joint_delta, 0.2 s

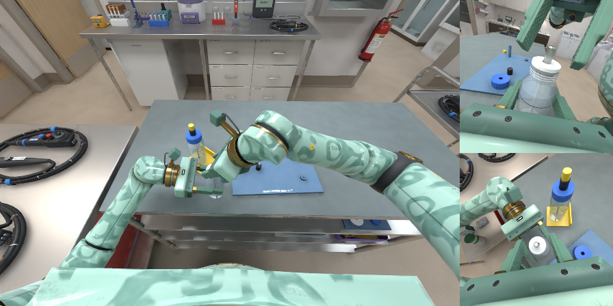R joints 62 23 -70 126 -156 92 -1, 364 54 161, 25 56 -79, 91 -41 0, 52. L joints 8 20 -18 106 -111 85 -97, 362 39 79, 0 -98 -22, -100 0 0, 57. Torso joints 403. Camera 120 1 532, 61 1 -79, 2 -100 0

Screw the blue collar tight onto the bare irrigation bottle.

R539503514481578505432504 L500500499498500500499490
